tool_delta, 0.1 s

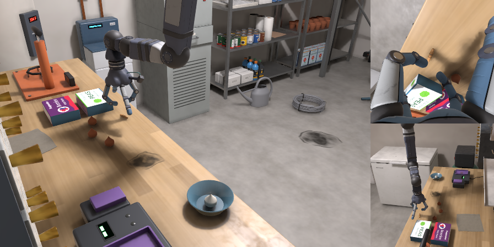R -257 553 1136, 0 100 -1, -91 0 -42, 30, tips 0 -23 133, 115 0 129, 0 23 133, -115 0 129. Base. Camera 616, -1 49 87, 100 1 0

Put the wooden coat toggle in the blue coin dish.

R498500507500499500501t500500500i500501500m500500500r500500500 B500500500
